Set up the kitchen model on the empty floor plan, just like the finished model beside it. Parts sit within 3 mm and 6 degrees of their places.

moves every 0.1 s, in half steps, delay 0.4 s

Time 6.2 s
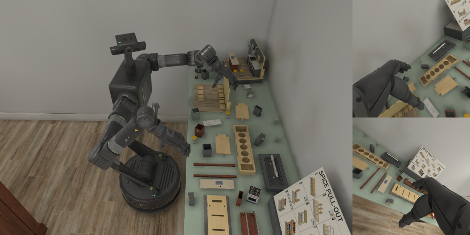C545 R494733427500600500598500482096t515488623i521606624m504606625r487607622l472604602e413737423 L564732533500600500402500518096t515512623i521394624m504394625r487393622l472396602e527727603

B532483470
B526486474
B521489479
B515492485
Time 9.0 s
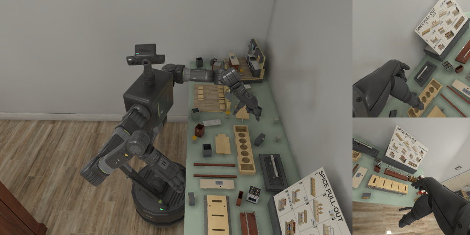C545 R490733391500600500592500461096t515488623i521606624m504606625r487607622l472604602e411737406 L581732479500600500408500539072t515512623i515394624m506457576r490460569l479461561e561727555

L558554619510468499500t500489500i500512500e505460611
L558564619510468499500t500488500i500512500e503482593
L555570613510468499500t500489500i500511500e503510579
L554576609511470500500t500491500i500505500
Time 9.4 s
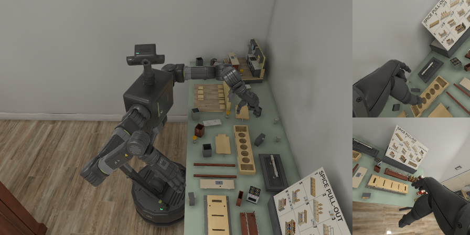C545 R490733391500600500592500461096t515488623i521606624m504606625r487607622l472604602e411737406 L586735487501600503405500532054t515501625i515407626m506456574r490460567l479461560e564723567

L555576608511470500500t500499500i500504500
L555574610511470500500t501485497i502518496m500500498r500499498l500499498
L555576610511470500500t500498500i500501500m501500500r500500499l500499500
L555576610511470500500m500500501e493532556
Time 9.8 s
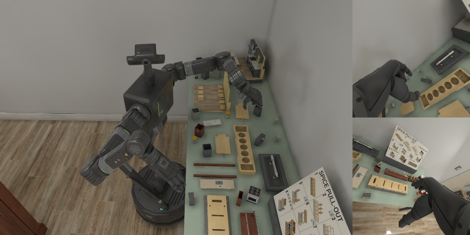C545 R490733392500600500592500461096t515488623i521606624m504606625r487607622l472604602e411737406 L598749514501599511400500507029t515485625i515424625m506456574r490460567l479461560e565720587

L554576609510470502500t499505501m500500501r500500501l500500501e493530545
L554576609510470502500i499497500e492530541
L556576609510470502500e492534535
L555580608508472503500e492532529
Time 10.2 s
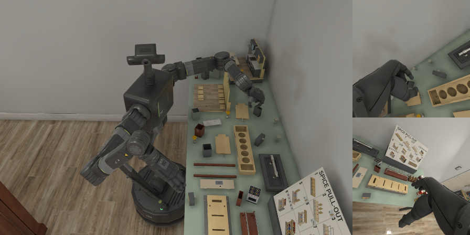C545 R490733391500600500592500461096t515488623i521606624m504606625r487607622l472604602e411737406 L609764535497598518401499486013t516474624i517436624m506456573r490460565l479461559e565728600

L554586606508472503500e497534517
L552586602508472503500e497534508
L550592599508472503500
L546588592508474503500
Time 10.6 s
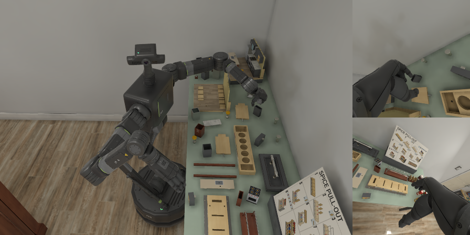C545 R490733391500600500592500461096t515488623i521606624m504606625r487607622l472604602e411737406 L620779557491597523406500466022t515479625i515427625m506456574r490460566l479461560e564734608

L542582582507478502500
L534566565504484502500
L524550546504488502500
L512530524
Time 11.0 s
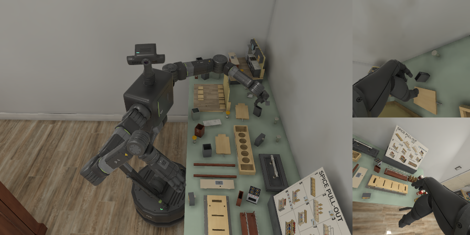C545 R490733392500600500592500461096t515488623i521606624m504606625r487607622l472604602e410737406 L630797577483595526414499449022t515479625i515427625m506456574r490460566l479461560e563741610

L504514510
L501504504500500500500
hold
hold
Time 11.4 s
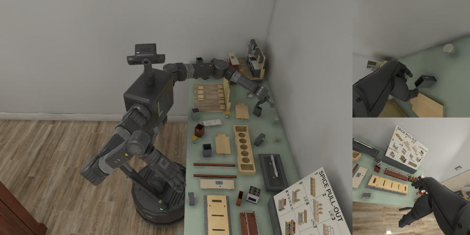C545 R490733392500600500592500461096t515488623i521606624m504606625r487607622l472604602e410737406 L636810590478594527421500439022t515479625i515427625m506456574r490460566l479461560e564748606

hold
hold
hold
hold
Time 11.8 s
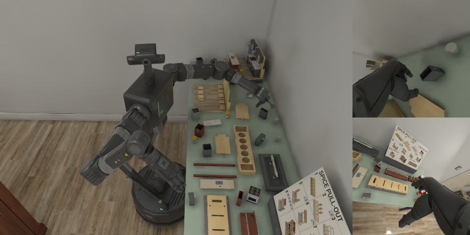C545 R490733392500600500592500461096t515488623i521606624m504606625r487607622l472604602e410737406 L637813593477593528422500437022t515479625i515427625m506456574r490460566l479461560e564749605

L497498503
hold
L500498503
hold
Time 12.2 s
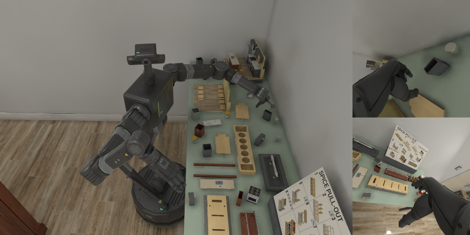C545 R490733392500600500592500461096t515488623i521606624m504606625r487607622l472604602e410737406 L637813592477593528422500437022t515479625i515427625m506456574r490460566l479461560e564749605

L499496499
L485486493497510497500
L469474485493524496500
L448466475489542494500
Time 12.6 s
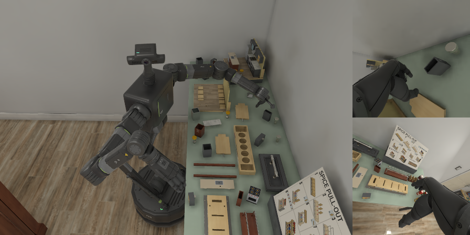C545 R490733392500600500592500461096t515488623i521606624m504606625r487607622l472604602e410737406 L637813593477593528422500437022t515479625i515427625m506456574r490460566l479461560e564749606

L432464466485554493500
L419468458482562492500
L415476454482566495500
L414482452479570498500
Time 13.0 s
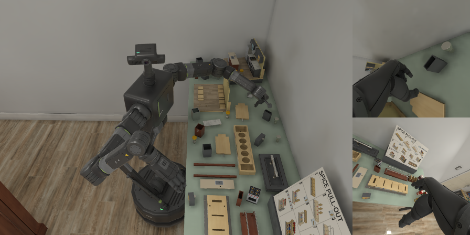C545 R490733391500600500592500461096t515488623i521606624m504606625r487607622l472604602e410737406 L634810590482594528416500446022t515479625i515427625m506456574r490460566l479461560e562748611

L415484454479570501500
L418488454479568504500
L421498454480566505500
L429508460483560505500
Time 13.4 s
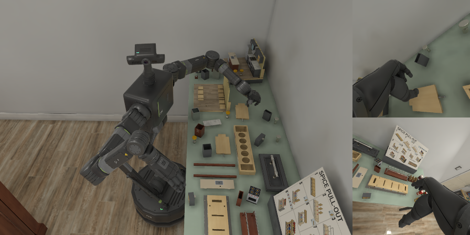C545 R490733392500600500592500461096t515488623i521606624m504606625r487607622l472604602e410737406 L618805581498598521401501486022t515479625i515427625m506456574r490460566l479461560e553745631

L443516466486550505500
L457518475489538505500
L471516481491528505500
L482510490496518504500
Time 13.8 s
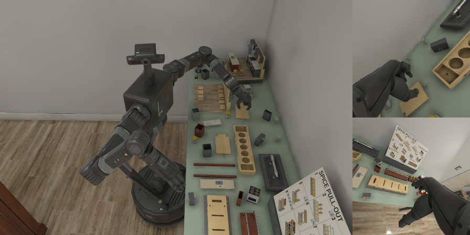C545 R490733392500600500592500461096t515488623i521606624m504606625r487607622l472604602e410737406 L602803572503600508405500531022t515479625i515427625m506456574r490460566l479461560e542743644

hold
L500502500499500501500
hold
hold
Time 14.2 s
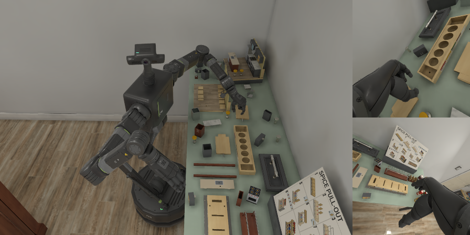C545 R490733392500600500592500461096t515488623i521606624m504606625r487607622l472604602e410737406 L594806566501600501416501554022t515479625i515427625m506456574r490460566l479461560e537743648

B500500497
B499501486
B497501468
B496502451
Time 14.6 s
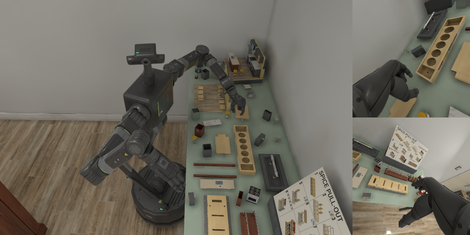C545 R490733392500600500592500461096t515488623i521606624m504606625r487607622l472604602e410737406 L594807566500600500416500554022t515479625i515427625m506456574r490460566l479461560e537743648

B496502439
B496503435
B495503438
B496503447
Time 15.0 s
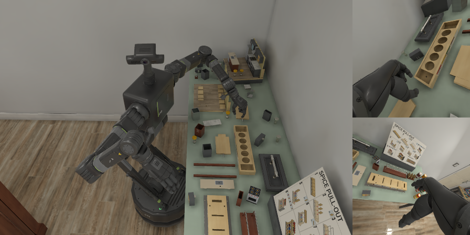C545 R481733391500600500590500455096t515488623i521606624m504606625r487607622l472604602e405737408 L595807559500600500419500559022t515479625i515427625m506456574r490460566l479461560e541743645

B497502461
B499501480
hold
hold
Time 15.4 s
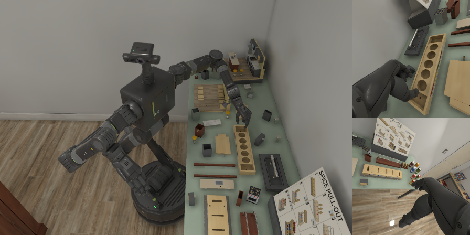C545 R453733391500600500580500440096t515488623i521606624m504606625r487607622l472604602e382737422 L596807536500600500432500573022t515479625i515427625m506456574r490460566l479461560e558743631

hold
hold
hold
L515490513501488499500
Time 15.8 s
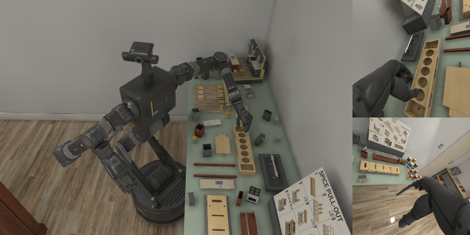C545 R445733393500600500577500436096t515488623i521606624m504606625r487607622l472604602e373737429 L595807529500600500436500577022t515479625i515427625m506456574r490460566l479461560e565743624

L532482528504474496500
L551476545507458493500
L565474557510448493500
L576480566512438492500
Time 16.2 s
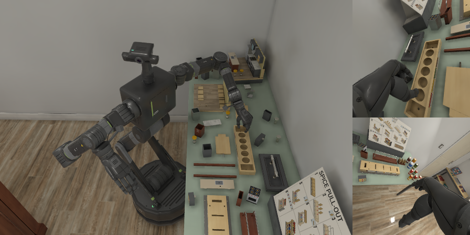C545 R445733392500600500577500436096t515488623i521606624m504606625r487607622l472604602e374737429 L595807529500600500435500576022t515479625i515427625m506456574r490460566l479461560e565743624

L580488567513434493500
L580496567514434495500
L583502570516434496500
L583506570517434498500e524504461
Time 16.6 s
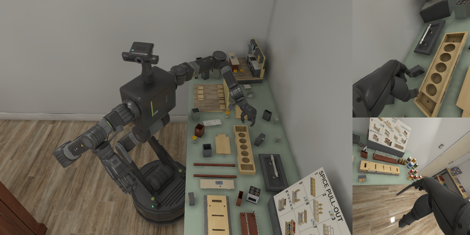C545 R445733392500600500577500436096t515488623i521606624m504606625r487607622l472604602e374737429 L604803537503600504419500558022t515479625i515427625m506456574r490460566l479461560e564742625

L583508570517434500500e528502451
L584510569517434500500
L584514569516434502500
L582524569515436505500
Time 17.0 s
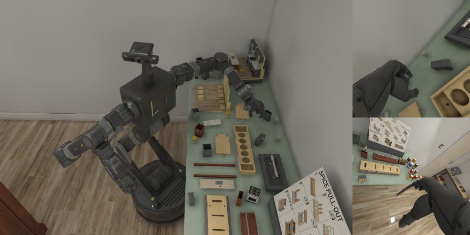C545 R445733392500600500577500436096t515488623i521606624m504606625r487607622l472604602e373737429 L620801551502599515401500517022t515479625i515427625m506456574r490460566l479461560e566743622

L577532564514440506500
L566536556511450506500
L557532545510458505500
L537528531507472502500
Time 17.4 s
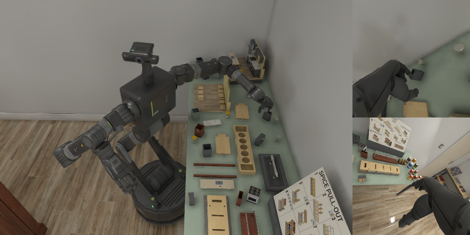C545 R445733392500600500577500436096t515488623i521606624m504606625r487607622l472604602e373737429 L638804567491596525406499466022t515479625i515427625m506456574r490460566l479461560e571744612

L524522519504482502500
L510514510
L504506504
L501502501501500499500
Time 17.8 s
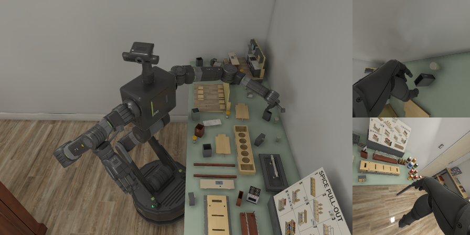C545 R446733392500600500577500436096t515488623i521606624m504606625r487607622l472604602e374737429 L650810578477594526423499437022t515479625i515427625m506456574r490460566l479461560e576749596

L500500500
hold
hold
hold
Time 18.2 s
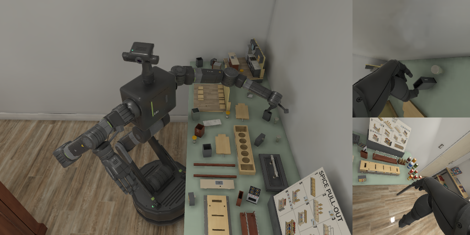C545 R446733392500600500577500436096t515488623i521606624m504606625r487607622l472604602e374737429 L652813580475593526426499433022t515479625i515427625m506456574r490460566l479461560e577751589

L500516500
L499534501500498500500t500496500i500502500
L499542501t500491500i500508500
L500536503t500489500i500511500
L500522500499498499500t500495500i500507500
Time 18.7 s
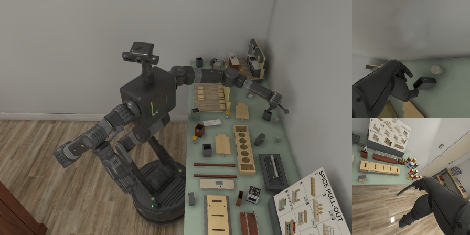C545 R446733392500600500577500436096t515488623i521606624m504606625r487607622l472604602e374737429 L652813580476593527426500433022t515479625i515427625m506456574r490460566l479461560e577751588

Lt500496500i500505500
Lt501496499i501504499r500500499
Lt502488496i502511496m500500497r500500497l500500498
Lt502481493i503518493
